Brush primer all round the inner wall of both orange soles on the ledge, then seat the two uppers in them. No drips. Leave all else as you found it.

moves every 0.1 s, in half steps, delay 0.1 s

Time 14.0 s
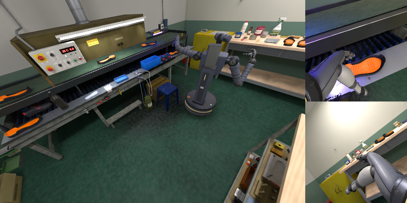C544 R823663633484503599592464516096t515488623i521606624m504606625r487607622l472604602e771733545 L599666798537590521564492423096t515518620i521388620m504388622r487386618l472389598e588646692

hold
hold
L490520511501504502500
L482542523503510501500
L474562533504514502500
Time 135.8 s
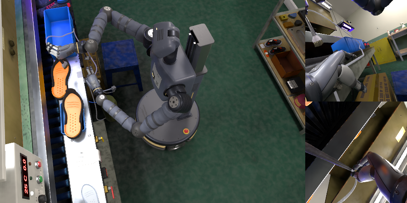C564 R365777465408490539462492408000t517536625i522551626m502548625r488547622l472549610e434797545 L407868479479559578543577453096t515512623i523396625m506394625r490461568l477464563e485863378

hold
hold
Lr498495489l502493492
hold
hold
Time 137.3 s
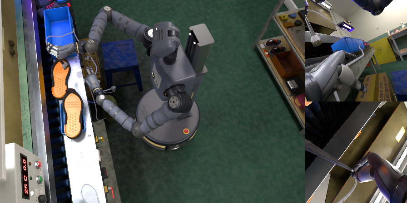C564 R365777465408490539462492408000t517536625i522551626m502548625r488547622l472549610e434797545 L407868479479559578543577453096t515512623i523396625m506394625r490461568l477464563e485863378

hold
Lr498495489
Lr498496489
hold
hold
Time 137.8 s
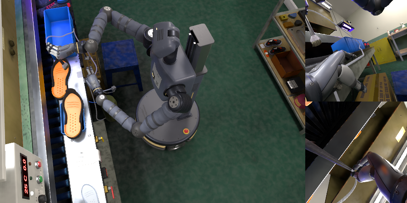C564 R365777465408490539462492408000t517536625i522551626m502548625r488547622l472549610e434797545 L407868479479559578543577453096t515512623i523396625m506394625r490461568l477464563e485863378

Lr498495489
hold
Lr498496489
hold
hold
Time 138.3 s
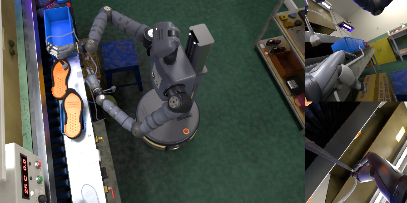C564 R365777465408490539462492408000t517536625i522551626m502548625r488547622l472549610e434797545 L407868479479559578543577453096t515512623i523396625m506394625r490461568l477464563e485863378

Lr498495489
hold
Lr499496489
hold
hold
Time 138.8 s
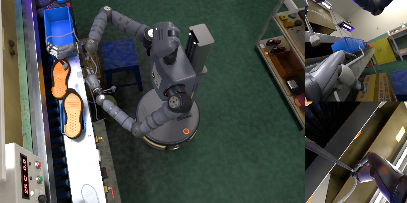C564 R365777465408490539462492408000t517536625i522551626m502548625r488547622l472549610e434797545 L407868479479559578543577453096t515512623i523396625m506394625r490461568l477464563e485863378

hold
hold
Lr498496489
hold
hold
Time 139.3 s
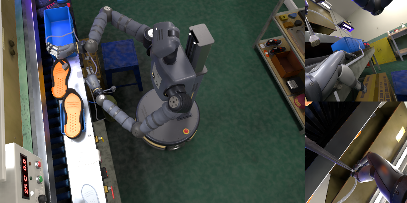C564 R365777465408490539462492408000t517536625i522551626m502548625r488547622l472549610e434797545 L407868479479559578543577453096t515512623i523396625m506394625r490461568l477464563e485863378

hold
hold
hold
hold
hold
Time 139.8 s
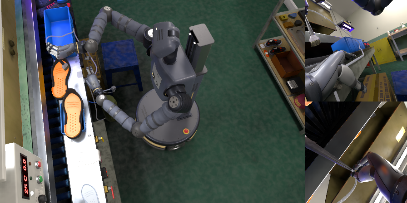C564 R365777465408490539462492408000t517536625i522551626m502548625r488547622l472549610e434797545 L407868479479559578543577453096t515512623i523396625m506394625r490461568l477464563e485863378

hold
hold
hold
hold
hold
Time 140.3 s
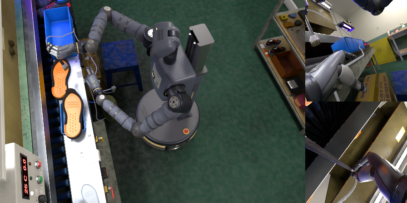C564 R365777465408490539462492408000t517536625i522551626m502548625r488547622l472549610e434797545 L407868479479559578543577453096t515512623i523396625m506394625r490461568l477464563e485863378

hold
hold
hold
hold
hold
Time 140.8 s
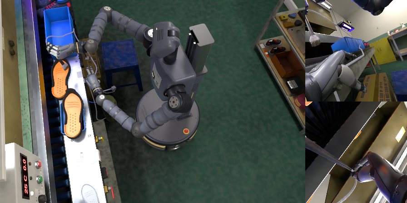C564 R365777465408490539462492408000t517536625i522551626m502548625r488547622l472549610e434797545 L407868479479559578543577453096t515512623i523396625m506394625r490461568l477464563e485863378

hold
hold
hold
R501506487499494506500
R503510472497488512500
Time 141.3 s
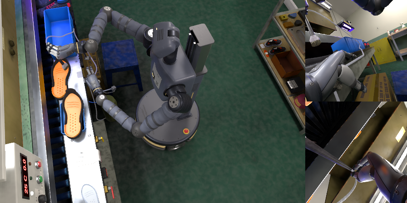C564 R366777464408488537464491407000t517536625i522551626m502548625r488547622l472549610e433798545 L407868479479559578543577453096t515512623i523396625m506394625r490461568l477464563e485863378

R506514457496484518500
R508514449494482525500e490528486
R509516447493480526500e490528486
R508514449493478526500
R506512457495482523500
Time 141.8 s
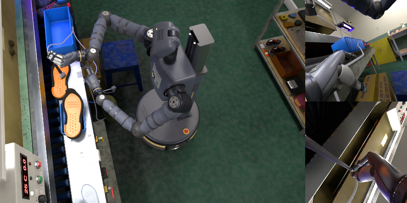C564 R368781450407470522483479404000t517536625i522551626m502548625r488547622l472549610e431806541 L407868479479559578543577453096t515512623i523396625m506394625r490461568l477464563e485863378

R505510465497486517500
R503506480497492508500
hold
R498500499
hold
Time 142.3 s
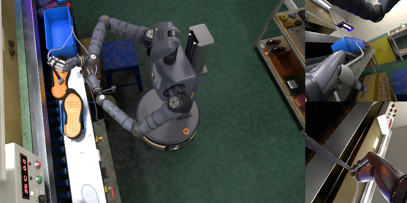C564 R369782445409463517491476403000t517536625i522551626m502548625r488547622l472549610e430810539 L407868479479559578543577453096t515512623i523396625m506394625r490461568l477464563e485863378

hold
hold
hold
hold
hold
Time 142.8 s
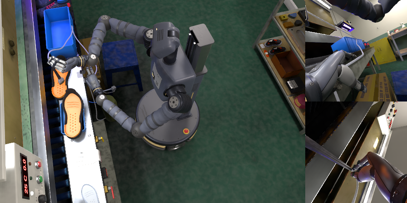C564 R369782445409463517491476403000t517536625i522551626m502548625r488547622l472549610e430810539 L407868479479559578543577453096t515512623i523396625m506394625r490461568l477464563e485863378

hold
hold
hold
hold
hold
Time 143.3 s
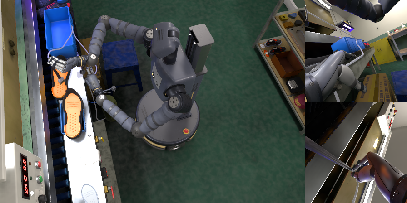C564 R369782445409463517491476403000t517536625i522551626m502548625r488547622l472549610e430810539 L407868479479559578543577453096t515512623i523396625m506394625r490461568l477464563e485863378

hold
hold
hold
hold
hold
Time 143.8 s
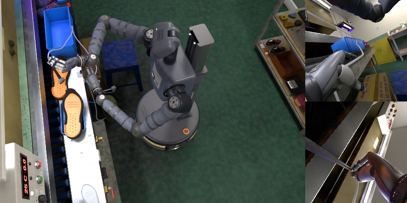C564 R369782445409463517491476403000t517536625i522551626m502548625r488547622l472549610e430810539 L407868479479559578543577453096t515512623i523396625m506394625r490461568l477464563e485863378

hold
hold
hold
hold
hold
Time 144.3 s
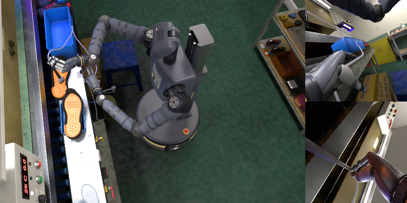C564 R369782445409463517491476403000t517536625i522551626m502548625r488547622l472549610e430810539 L407868479479559578543577453096t515512623i523396625m506394625r490461568l477464563e485863378

hold
hold
hold
hold
hold
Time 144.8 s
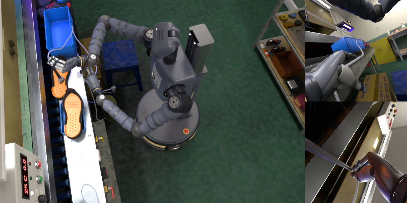C564 R369782445409463517491476403000t517536625i522551626m502548625r488547622l472549610e430810539 L407868479479559578543577453096t515512623i523396625m506394625r490461568l477464563e485863378

hold
hold
hold
hold
hold
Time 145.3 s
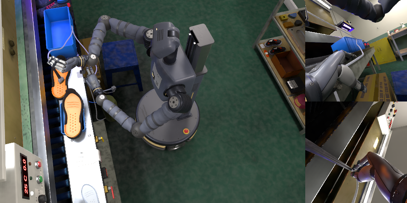C564 R369782445409463517491476403000t517536625i522551626m502548625r488547622l472549610e430810539 L407868479479559578543577453096t515512623i523396625m506394625r490461568l477464563e485863378

hold
hold
hold
hold
hold
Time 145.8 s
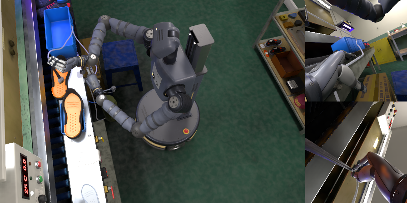C564 R369782445409463517491476403000t517536625i522551626m502548625r488547622l472549610e430810539 L407868479479559578543577453096t515512623i523396625m506394625r490461568l477464563e485863378

hold
hold
hold
hold
hold
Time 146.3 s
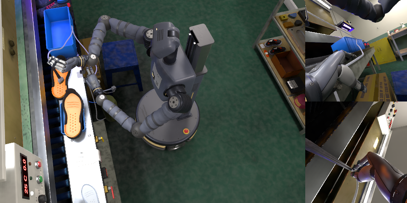C564 R369782445409463517491476403000t517536625i522551626m502548625r488547622l472549610e430810539 L407868479479559578543577453096t515512623i523396625m506394625r490461568l477464563e485863378

hold
hold
hold
hold
hold
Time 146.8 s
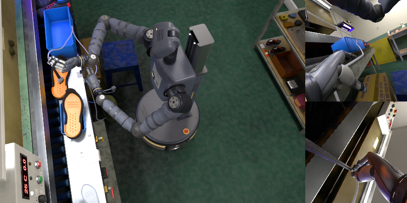C564 R369782445409463517491476403000t517536625i522551626m502548625r488547622l472549610e430810539 L407868479479559578543577453096t515512623i523396625m506394625r490461568l477464563e485863378

hold
hold
hold
hold
Ll502493492
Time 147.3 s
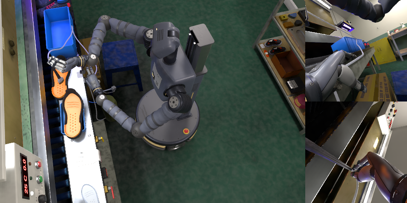C564 R369782445409463517491476403000t517536625i522551626m502548625r488547622l472549610e430810539 L407868479479559578543577453096t515512623i523396625m506394625r490461568l477464563e485863378

hold
hold
hold
hold
hold
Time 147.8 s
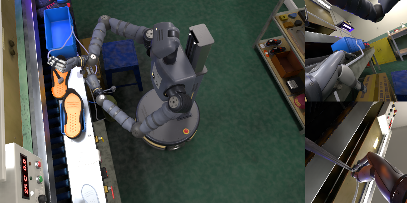C564 R369782445409463517491476403000t517536625i522551626m502548625r488547622l472549610e430810539 L407868479479559578543577453096t515512623i523396625m506394625r490461568l478464563e485863378

hold
hold
hold
hold
hold
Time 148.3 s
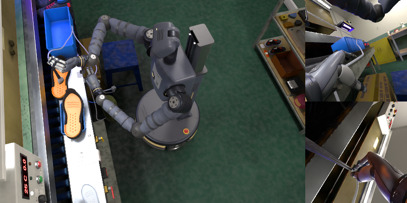C564 R369782445409463517491476403000t517536625i522551626m502548625r488547622l472549610e430810539 L407868479479559578543577453096t515512623i523396625m506394625r490461568l478464563e485863378

Ll502493493
hold
hold
hold
hold
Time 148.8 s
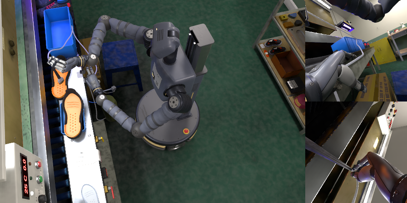C564 R369782445409463517491476403000t517536625i522551626m502548625r488547622l472549610e430810539 L407868479479559578543577453096t515512623i523396625m506394625r490461568l478464563e485863378

hold
hold
hold
hold
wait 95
Le494490501
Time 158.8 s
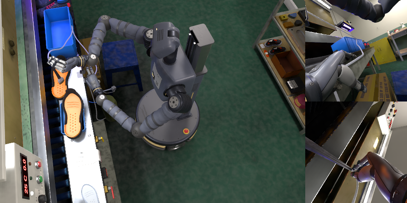C564 R369782445409463517491476403000t517536625i522551626m502548625r488547622l472549610e430810539 L407868479479559578543577453096t515512623i523396625m506394625r490461568l478464563e485863378

Le486480492
Le482474484
Le478472482
Le479474485
Le481476488
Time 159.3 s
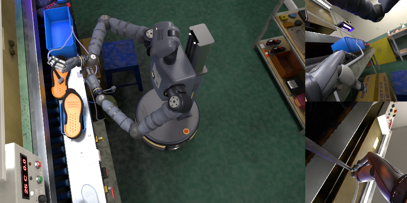C564 R369782445409463517491476403000t517536625i522551626m502548625r488547622l472549610e430809539 L407868479479559578543577453096t515512623i523396625m506394625r490461568l478464563e481857374

Le485476491
R498500499501498503500 L496500500506502501500
R497500498500496504500 L496500502514502508500
R493500496499494506500 L496500502516504512500
R494500494497494508500 L496500502517504515500
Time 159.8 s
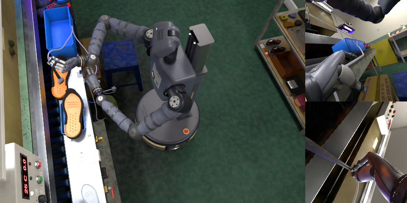C564 R369782445409462516493476403000t517536625i522551626m502548625r488547622l472549610e430810539 L407868480477555580540580456096t515512623i523396625m506394625r490461568l478464562e482859375

R493502493497492508500 L496500502518502516500r498495490
R493500493497492508500 L496500502518502516500
R494504494499492509500 L496500502518502516500e515522540
R495512492500492507500 L495500504518502516500e507512535
R496518495500494504500 L495500504518502516500r498495491e502508534
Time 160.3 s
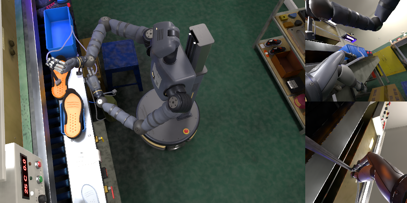C564 R367782443411455511502473404000t517536625i522551626m502548625r488547622l472549610e431813539 L406866480470541586525591466096t515512623i523396625m506394625r491461568l478464562e488867385

R497520498 L495500504520502517500e500504535
R496518500 L495500504520502517500e495498535
R497518501 L495500504520502517500l501492494e491494534
R498518499 L495500504520502517500r497495491
R498518499 L495500504518502516500e486488538
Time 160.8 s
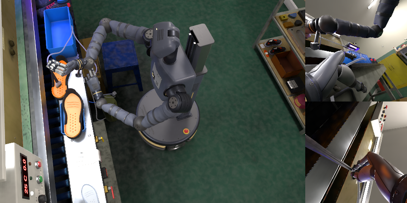C564 R367786442412453509505473404000t517536625i522551626m502548625r488547622l472549610e431816539 L405864481464523590509597479096t515512623i523396625m506394625r491461568l478464562e487867391

R497516501 L496498502518504516500
R496514500 L496500502518504513500
R491512499500500500500
R489508495 L498504503504504498500
R486504496 L499504502500504496500
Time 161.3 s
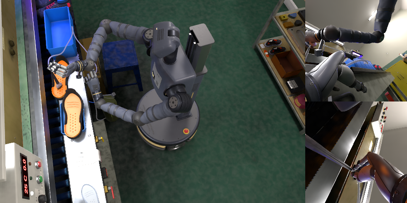C564 R366790442412453509505473404000t517536625i522551626m502548625r488547622l472549610e431818538 L404863481462509592496599489096t515512623i523396625m506394625r490461568l478464563e486866397

R486502496 L499504502500504493500
R488500497 Lr498496490l502493493
R489500495
R489500495 L496504502
R489500495
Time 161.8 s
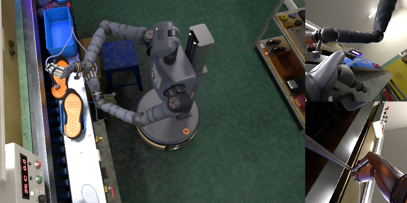C564 R363791441412453509505473404000t517536625i522551626m502548625r488547622l472549610e430818537 L404863481462512592499599487096t515512623i523396625m506394625r490460569l478463563e486866396

R488502497
R488502497
R488502497 Ll502493492
R488502497 Lr498496489
R488502497
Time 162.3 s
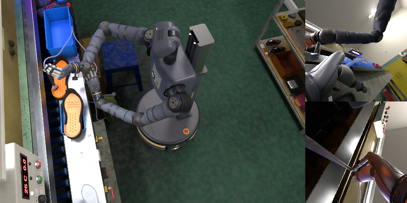C564 R361791440412453509505473404000t517536625i522551626m502548625r488547622l472549610e430819535 L404863481462512592499599487096t515512623i523396625m506394625r490460569l478463563e486866396

R489502495
R489502495 Ll501493493
R489502498
R495500492
R502500485
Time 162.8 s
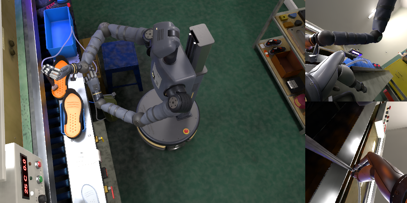C564 R358791439412453509505473404000t517536625i522551626m502548625r488547622l472549610e429819533 L404863481462512592499599487096t515512623i523396625m506394625r490461568l478464563e486866396

R506502478e493498484
R509502475e493498481
R509500475e492498479
R511502471e492498479
R519502469 Ll502493492
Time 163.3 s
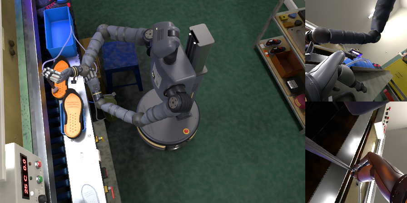C564 R361791432412453509505473404000t517536625i522551626m502548625r488547622l472549610e427819527 L404863481462512592499599487096t515512623i523396625m506394625r490461568l478464563e486866396

R528502466
R532502471
R531502477
R519502488
R507500497
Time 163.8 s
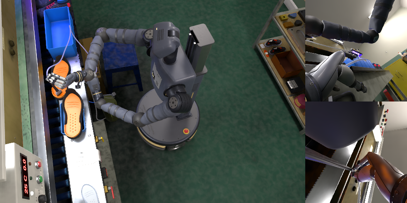C564 R368791425412453509505473404000t517536625i522551626m502548625r488547622l472549610e426820523 L404863481462512592499599487096t515512623i523396625m506394625r490461568l478464563e486866396

Lr498496489
hold
hold
hold
R523502505
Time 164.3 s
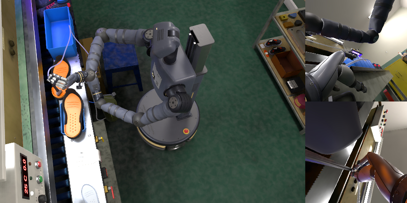C564 R369791424412453509505473404000t517536625i522551626m502548625r488547622l472549610e426820523 L404863481462512592499599487096t515512623i523396625m506394625r490461568l478464563e486866396

R546502512e506502518
R545502523e508498526
R532500532e509496534
R521500534e511498535
R512500533e512500533
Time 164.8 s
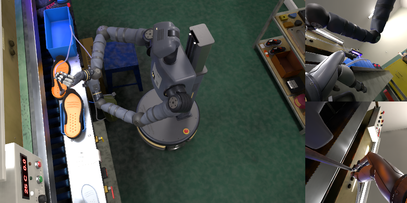C564 R378791429412453509505473404000t517536625i522551626m502548625r488547622l472549610e427820528 L404863481462512592499599487096t515512623i523396625m506394625r490461568l478464563e486866396

R503500533e512496531
R498502534e512492533
R493502534 Ll502493493
R492500532500502500500
R494500529500506500500
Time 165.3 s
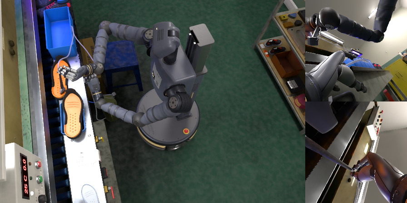C564 R379791439412453509505473404000t517536625i522551626m502548625r488547622l472549610e431819539 L404863481462512592499599487096t515512623i523396625m506394625r490461568l478464563e486866396

R495500527500508500500
R493502526501508498500
R491502530501508498500
R491502534500510500500
R491502537500512500500
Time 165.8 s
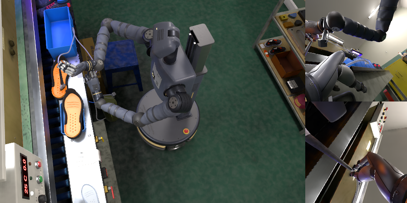C564 R378791447413454515498473404000t517536625i522551626m502548625r488547622l472549610e434819543 L404863481462512592499599487096t515512623i523396625m506394625r490461568l478464563e486866396

R492502535501512498500
R494502532501510498500
R495504530501508498500
R498504527500506500500 Lr497496489
R500504526500508500500e508492514
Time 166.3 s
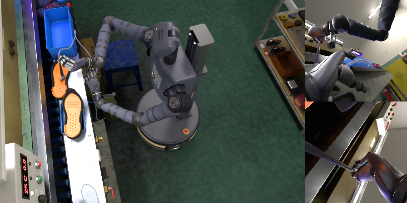C564 R377792456414454523488474404000t517536625i522551626m502548625r488547622l472549610e437819548 L404863481462512592499599487096t515512623i523396625m506394625r490461568l478464563e486866396

R502504527501508498500
R502504527501508498500
R502504527501508498500
R501504529500508500500
R502504532500508500500
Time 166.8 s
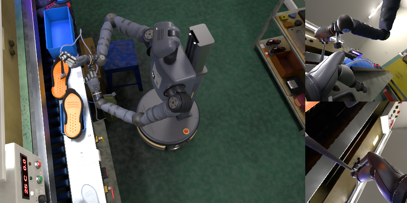C564 R378792463416455528482474405000t517536625i522551626m502548625r488547622l472549610e439817551 L404863481462512592499599487096t515512623i523396625m506394625r490461568l478464563e486866397

R501504529503508499500
R499502528501508498500 Lr498496489
R493502534500510500500
R490502536501512498500
R489504533501510498500
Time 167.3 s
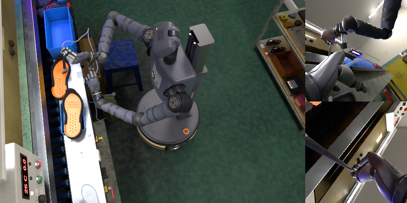C564 R378793473418455536473475407000t517536625i522551626m502548625r488547622l472549610e443817556 L404863481462512592499599487096t515512623i523396625m506394625r490461568l478464563e486866397

R488504530501508498500
R484504533501506498500
R481502535
R481502531
R484500526
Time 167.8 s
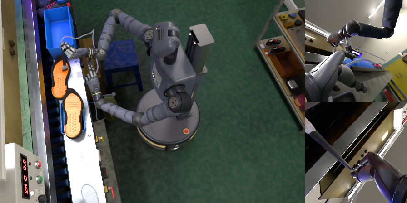C564 R375793482420455540468475409000t517536625i522551626m502548624r488547622l472549610e447815561 L404863481462512592499599487096t515512623i523396625m506394625r490461568l478464563e486866397

R484498523e509488508
R481498523e510486511
R478498524
R476498523
R475498522500500500500
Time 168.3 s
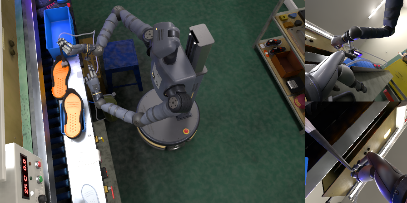C564 R370793488420455540468475409000t517536625i522551626m502548624r488547622l472549610e450813564 L404863481462512592499599487096t515512623i523396625m506394625r490461568l478464563e486867396

R473500521
R482500514
hold
hold
R498502499
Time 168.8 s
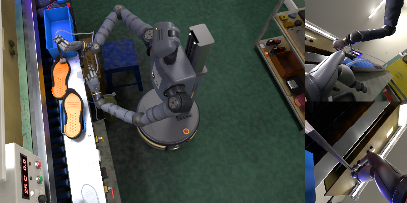C564 R366792492420455540468475409000t517536625i522551626m502548624r488547622l472549610e451813565 L404863481462512592499599487096t515512623i523396625m506394625r490461568l478464563e486867396

hold
hold
hold
R497504501
Lr498496488
